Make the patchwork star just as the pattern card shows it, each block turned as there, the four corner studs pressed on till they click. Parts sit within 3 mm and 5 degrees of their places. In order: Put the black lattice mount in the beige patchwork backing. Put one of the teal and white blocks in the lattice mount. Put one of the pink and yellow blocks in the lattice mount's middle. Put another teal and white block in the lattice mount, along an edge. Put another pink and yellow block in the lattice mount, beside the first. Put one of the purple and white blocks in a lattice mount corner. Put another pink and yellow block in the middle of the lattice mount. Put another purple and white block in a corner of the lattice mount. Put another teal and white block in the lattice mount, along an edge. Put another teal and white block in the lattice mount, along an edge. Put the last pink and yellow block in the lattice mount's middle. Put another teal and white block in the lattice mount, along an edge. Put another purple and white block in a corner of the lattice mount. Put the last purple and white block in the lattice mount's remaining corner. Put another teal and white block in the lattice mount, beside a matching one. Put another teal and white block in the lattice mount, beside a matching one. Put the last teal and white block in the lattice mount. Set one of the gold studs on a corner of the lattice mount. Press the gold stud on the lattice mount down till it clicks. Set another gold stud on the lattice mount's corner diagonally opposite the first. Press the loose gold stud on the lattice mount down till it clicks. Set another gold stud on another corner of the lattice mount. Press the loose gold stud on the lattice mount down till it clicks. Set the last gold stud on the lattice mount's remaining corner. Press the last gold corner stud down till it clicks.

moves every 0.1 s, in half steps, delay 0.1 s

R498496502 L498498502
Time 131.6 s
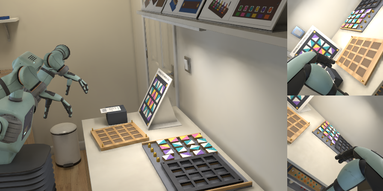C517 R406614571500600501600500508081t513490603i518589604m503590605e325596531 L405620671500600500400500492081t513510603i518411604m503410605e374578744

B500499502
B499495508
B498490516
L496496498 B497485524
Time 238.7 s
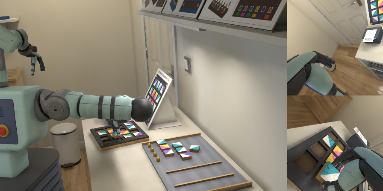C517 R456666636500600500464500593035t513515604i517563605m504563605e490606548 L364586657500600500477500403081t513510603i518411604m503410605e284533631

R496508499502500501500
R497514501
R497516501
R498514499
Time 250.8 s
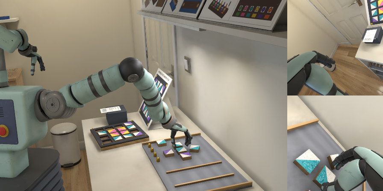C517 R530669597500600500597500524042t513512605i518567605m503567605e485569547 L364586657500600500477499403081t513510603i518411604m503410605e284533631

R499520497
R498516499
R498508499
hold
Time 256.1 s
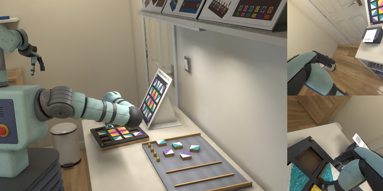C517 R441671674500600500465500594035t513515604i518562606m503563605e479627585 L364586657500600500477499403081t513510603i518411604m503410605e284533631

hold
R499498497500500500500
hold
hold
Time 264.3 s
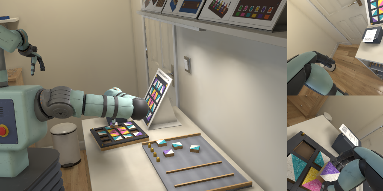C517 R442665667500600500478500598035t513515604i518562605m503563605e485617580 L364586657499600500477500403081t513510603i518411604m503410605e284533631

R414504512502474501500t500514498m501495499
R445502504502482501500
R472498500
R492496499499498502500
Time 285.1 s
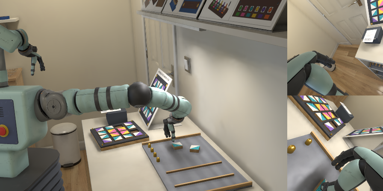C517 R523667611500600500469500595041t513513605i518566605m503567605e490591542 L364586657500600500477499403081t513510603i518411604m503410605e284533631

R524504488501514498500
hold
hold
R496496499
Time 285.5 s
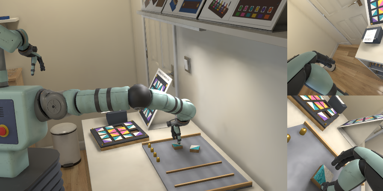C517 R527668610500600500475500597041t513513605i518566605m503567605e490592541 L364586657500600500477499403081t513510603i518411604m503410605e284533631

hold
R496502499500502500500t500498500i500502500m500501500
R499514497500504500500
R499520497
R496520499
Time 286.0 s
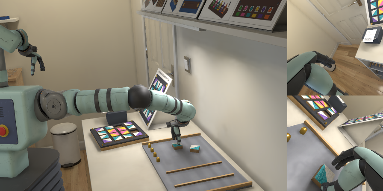C517 R527670610500600500477500597044t513511605i518568605m503567605e490594541 L364586657500600500477499403081t513510603i518411604m503410605e284533631

R496514499
R496504499
hold
hold
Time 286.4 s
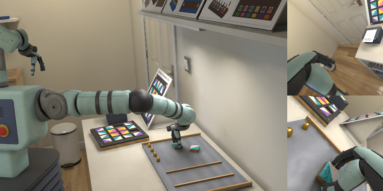C517 R527673610500600500477500597044t513511605i518568605m503567605e490596541 L364586657500600500477499403081t513510603i518411604m503410605e284533631

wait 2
Rt500503500i500497500m500497500
Rt500506500i500495500m500495500
Ri500495500m500495500
Rt500505500i500495500m500495500
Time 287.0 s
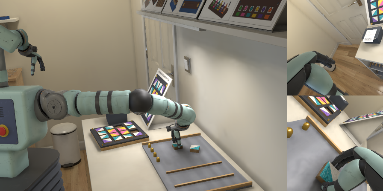C517 R527673610500600500477500597038t513514605i518564605m503564606e490596541 L364586657500600500477499403081t513510603i518411604m503410605e284533631

Rt500501500i500500501m500499500
Rt500506499i500497500m500498499
Rt500512498i499494499m500497499
Rt500515497i499492498m500495498
R498494499
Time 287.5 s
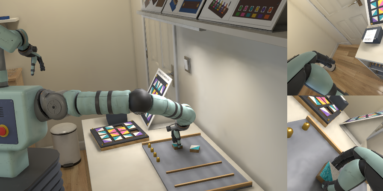C517 R527673610500600500477500597036t513515604i518563605m503564605e490596541 L364586657500600500477499403081t513510603i518411604m503410605e284533631

R498482499t501514497i500491498m500494498
R496468500m500494499
R487462506
R474462518500498500500
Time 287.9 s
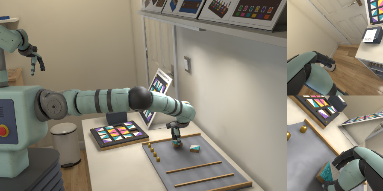C517 R526668611500600500477500597035t513515604i518563605m503563605e490591541 L364586657500600500477499403081t513510603i518411604m503410605e284533631

R453462540499496502500
R434464560499496502500
R421474572500494500500
R412484578502494501500
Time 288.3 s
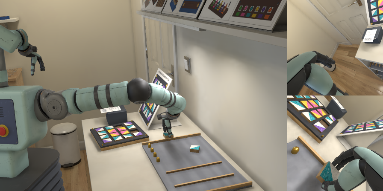C517 R513662623500600499474501596035t513515604i518563605m503563605e490587544 L364586658499600500477499403081t513510603i518411604m503410605e284533631

R411490581502494501500
R411496581502494501500
R411502581502494501500
R411506581502494501500
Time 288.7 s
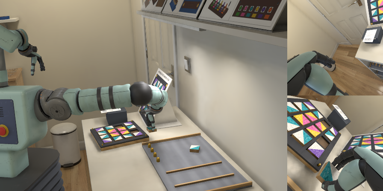C517 R494662642500600499469500595035t513515604i518563605m503563605e491594553 L364586657499600500477500403081t513510603i518411604m503410605e284533631

R415510576500494500500
R423512567501494498500
R443508549503496499500
R466504528502498501500
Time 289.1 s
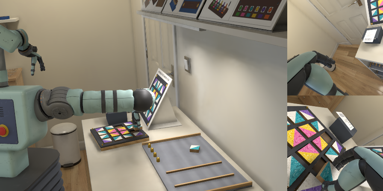C517 R478665657500600499465501594035t513515604i518563605m503563605e491603565 L364586658500600500477499403081t513510603i518411604m503410605e284533631

R483502511
hold
hold
hold
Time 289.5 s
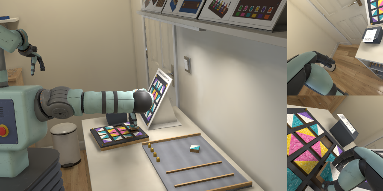C517 R476666658499600500465500594035t513515604i518563605m503563605e490605567 L364586657500600500477500403081t513510603i518411604m503410605e284533631

R499504497501498498500
R497514497
R497516497
R498514499
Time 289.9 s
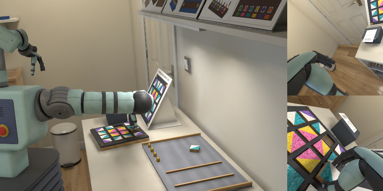C517 R476669658500600500464500593035t513515604i518563605m503563605e490606567 L364586658500600500477499403081t513510603i518411604m503410605e284533631

R498510499
R499504497
R497500497
R496498499
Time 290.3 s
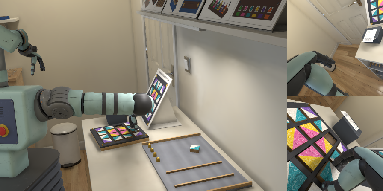C517 R476671658500600500464500593035t513515604i518563605m503563605e490607567 L364586657500600500477499403081t513510603i518411604m503410605e284533631

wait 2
Rt501511498i500494499m500496499
Rt500504500i500498500m500498500
Rt500499500i500501500m500501500
Rt500499500i500501500
Rt500499500i500502500m500502500
Rt500499500m500502500
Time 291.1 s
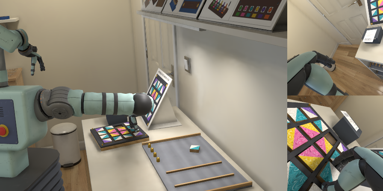C517 R476671658500600500464500593039t513513605i518565605m503565605e490607567 L364586657500600500477499403081t513510603i518411604m503410605e284533631

R498494499
R498484499
R499472497
R503468493
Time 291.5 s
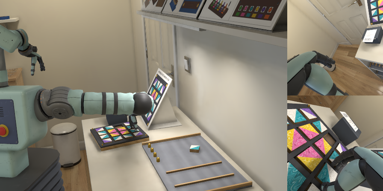C517 R476668658500600500464500593041t513513605i518565605m503566605e490606567 L364586658500600500477499403081t513510603i518411604m503410605e284533631

R509470487502502501500
R530470471502510501500
R552472454500516500500
R569478437500520500500
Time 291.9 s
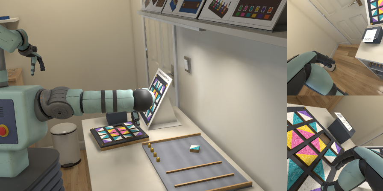C517 R483662652500600501471499596041t513513605i518565605m503566605e491599560 L364586658500600500477499403081t513510603i518411604m503410605e284533631

R582486427500524500500i500501500
R588492422500526500500
R588496422498526499500
R587498424498524499500
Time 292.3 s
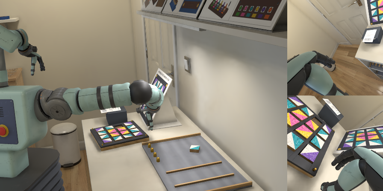C517 R502661636500600501490499599041t513512605i518566605m503566605e490587548 L364586657500600500477499403081t513510603i518411604m503410605e284533631

R587502424500524500500
R588504422500526500500
R589506421498526499500
R589510421498526499500
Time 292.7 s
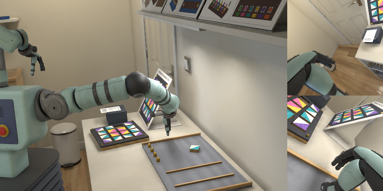C517 R523663619500600501509499600041t513512605i518566605m503566605e488580544 L364586657500600500477499403081t513510603i518411604m503410605e284533631

R585512424500526500500
R579514428500524500500
R571514433500522500500e505536482
R551510451498516499500e502534484
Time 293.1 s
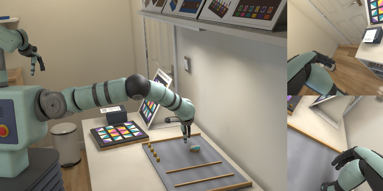C517 R541666603500600501527499596041t513512605i518566605m503566605e489585541 L364586657500600500477499403081t513510603i518411604m503410605e284533631

R529506470499510497500
R511502487501506498500
hold
R496496499
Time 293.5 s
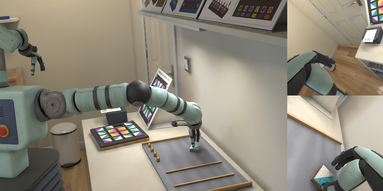C517 R546668600500600501531499595041t513512605i518566605m503566605e489588540 L364586657500600500477499403081t513510603i518411604m503410605e284533631

hold
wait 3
R494494498
hold
hold
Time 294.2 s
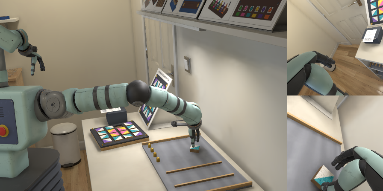C517 R545668600500600501531499595041t513512605i518566605m503566605e489587540 L364586657500600500477499403081t513510603i518411604m503410605e284533631

hold
R499508497t500498500i500502500m500502500
R501520496498500499500
R500522496i500501500
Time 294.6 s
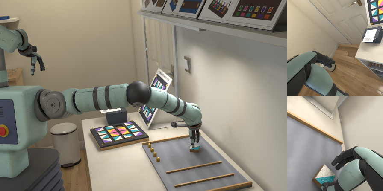C517 R546670599500600500531500595044t513511605i518568605m503568605e489590540 L364586657500600500477500403081t513510603i518411604m503410605e284533631

R499518497
R498508499500500500500
hold
hold
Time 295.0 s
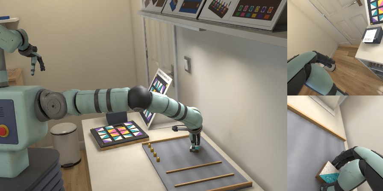C517 R546673599500600500531500595045t513511605i518568605m503568605e489593540 L364586657500600500477499403081t513510603i518411604m503410605e284533631

Rt500503500i500497500m500497500
Rt500505500i500495500m500495500
Rt500505500i500495500m500495500
Rt500505500i500495500m500495500
Rt500502500i500499500m500499500
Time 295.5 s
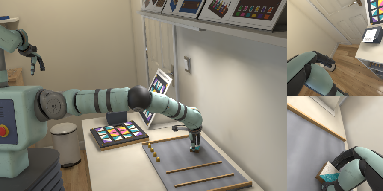C517 R546673599500600500531500595037t513514605i518564605m503564605e489593540 L364586657500600500477499403081t513510603i518411604m503410605e284533631

Rt500507499i500497500m500498499
Rt501513498i500493499m501497499
Rt501514497i499492498m501496498
R497494497t501515497i499490498m500494498
R496482499
R495468502m500494499
R480462512502496501500
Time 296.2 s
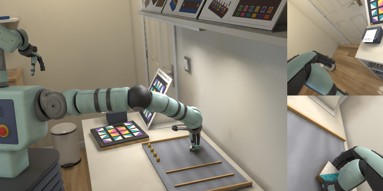C517 R546671599500600500531500595035t513515604i517563605m503563605e489590540 L364586657500600500477499403081t513510603i518411604m503410605e284533631

R462462526502492501500
R436464548500486500500
R413468569500482500500
R404476577500480500500
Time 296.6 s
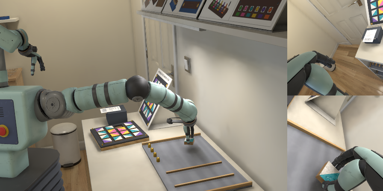C517 R536664608500600500524500597035t513515604i517563605m503563605e488579543 L364586657499600500477500403081t513510603i518411604m503410605e284533631

R403482578500480500500
R403488578501480503500
R406490577501480503500
R405492579502480501500
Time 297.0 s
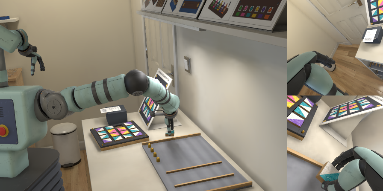C517 R515662626500600500509500600035t513515604i517563605m503563605e489582545 L364586658500600500477499403081t513510603i518411604m503410605e284533631

R405494579502480501500
R405496579500480500500
R403498578501480498500
R405500579503480499500
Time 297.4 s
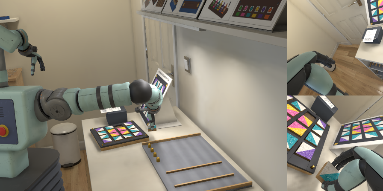C517 R494661644500600499494501600035t513515604i517563605m503563605e491594554 L364586657499600500477500403081t513510603i518411604m503410605e284533631

R405502579502480501500
R406504577502480501500
R406506577502480501500
R404508577500480500500
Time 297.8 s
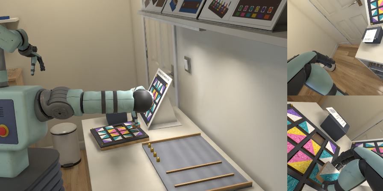C517 R473663662500600500478500598035t513515604i517563605m503563605e489607571 L364586657499600500477500403081t513510603i518411604m503410605e284533631

R407508574501480498500
R428506560503484499500
R451502539502490501500
R475500516
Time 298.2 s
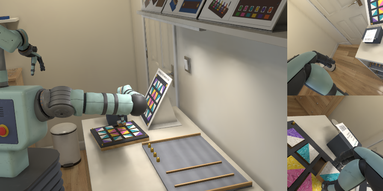C517 R456666677500600500465500594035t513515604i517563605m503563605e483614586 L364586658500600500477499403081t513510603i518411604m503410605e284533631

Rt500514497
R499496497
hold
hold
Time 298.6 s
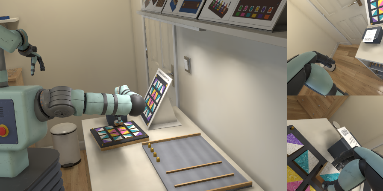C517 R454666678500600500465500594035t513515604i517563605m503563605e483614587 L364585657500600500477500403081t513510603i518411604m503410605e284533631

hold
R498498499
R500498500
hold
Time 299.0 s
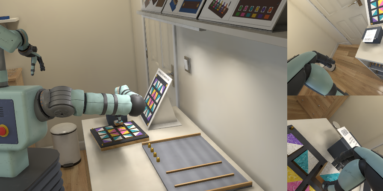C517 R454666678500600500465500594035t513515604i517563605m503563605e483615587 L364586658500600500477499403081t513510603i518411604m503410605e284533631

hold
hold
R496504499
R496514499
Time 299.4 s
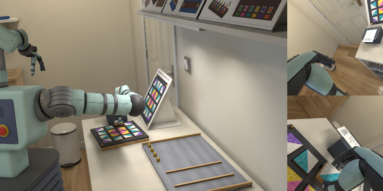C517 R454667678500600500465500594035t513515604i517563605m503563605e483615587 L364586657500600500477500403081t513510603i518411604m503410605e284533631

R498516499501500498500
R498514499
R497510497
R499504497
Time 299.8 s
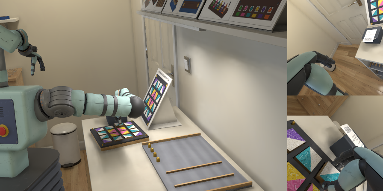C517 R454671679500600500465500594035t513515604i517563605m503563605e482617587 L364586658500600500477499403081t513510603i518411604m503410605e284533631

R499500497
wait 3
Rt500507499i500495499m500497499
Rt501500500i500499500m500499500
Rt500499500i500501500m500501500
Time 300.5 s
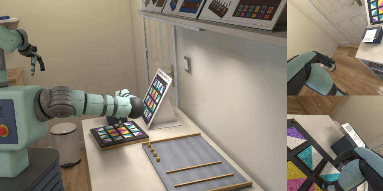C517 R454671678500600500465500594037t513514604i517563605m503563605e482617587 L364586657500600500477499403081t513510603i518411604m503410605e284533631

Rt500499500i500502500m500502500
Rt500499500i500502500m500502500
hold
R498490499m500501500
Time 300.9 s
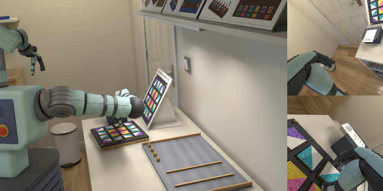C517 R454671678500600500465500594040t513513604i517565605m503565605e482617587 L364586657500600500477499403081t513510603i518411604m503410605e284533631

R498478499
R500468496
R502462490i500501500
R510448474499502502500e516464480
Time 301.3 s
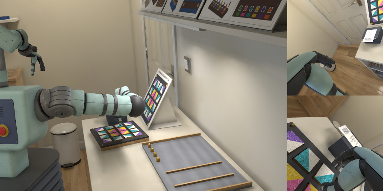C517 R455665678500600500465500594041t513512604i517565605m503566605e483614586 L364586658500600500477499403081t513510603i518411604m503410605e284533631

R525428452499506502500
R537418431500508500500
R545424417498508499500
R550434408497510501500
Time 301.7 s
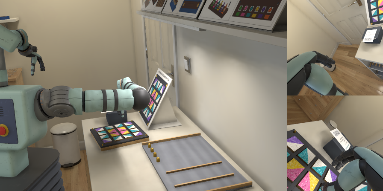C517 R462650664500600500470500595041t513512604i517566605m503566605e490601571 L364586657500600500477499403081t513510603i518411604m503410605e284532631

R555448401499510502500
R555464395498510499500
R556480393498510499500
R556500393497510501500
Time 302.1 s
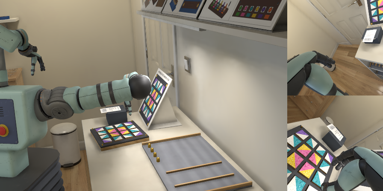C517 R475642642500600501478499597041t513512604i517566605m503566605e489578549 L364586657500600499477499403081t513510603i518411604m503410605e284533631

R555520395497510501500e453390456
R558534400498512499500
R559548403500512500500
R555562408500512500500
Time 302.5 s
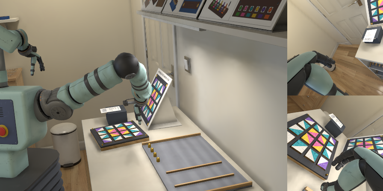C517 R488650620500600501486499599041t513512604i517566605m503566605e481562540 L364586658500600499477499403081t513510603i518411604m503410605e284533631

R548568414498510499500
R539562427498508499500
R524546449
R512528470498502499500
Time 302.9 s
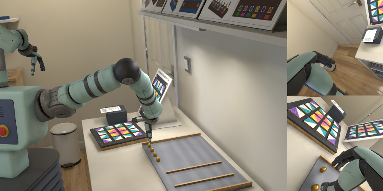C517 R497663605499600501492499600041t513512604i517566605m503566605e482567535 L364585657500600500477500403081t513510603i518411604m503410605e284533631

R503510486
hold
R497496497498500499500
hold
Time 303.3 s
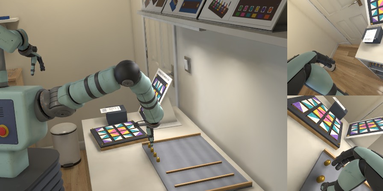C517 R497665604500600500492500600041t513512604i517566605m503566605e482567535 L364586658500600500477499403081t513510603i518411604m503410605e284533631

hold
hold
Rt500505500i500495500m500495500
hold
Rt500505500m500495500
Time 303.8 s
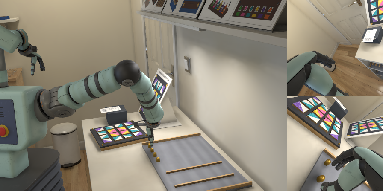C517 R497665604500600500492500600037t513514604i517564605m503564605e482567535 L364586657500600500477499403081t513510603i518411604m503410605e284533631

Rt500504500i500496500m500495500
Rt500504500i500496500
Rt500501500i500499500m500499500
Rt500504500i500498500m500499500
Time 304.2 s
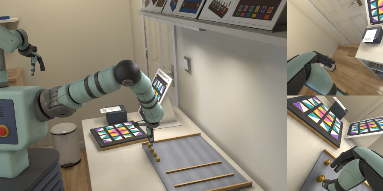C517 R497665604500600500492500600027t513519605i517559605m503558605e482567535 L364586657500600500477499403081t513510603i518411604m503410605e284533631

Rt500502500
Rt500504500i500498500m500498500
Rt500508498i500495499m500496499
Rt499500500i501500500m501500500
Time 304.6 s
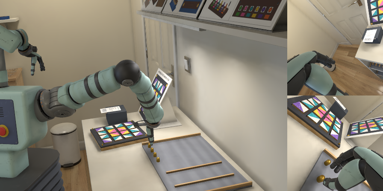C517 R497665604500600500492500600020t513524604i517556605m503556605e482567535 L364586657500600500477499403081t513510603i518411604m503410605e284533631

Ri500501500m500501500
hold
Rt500498500
hold
R498506499
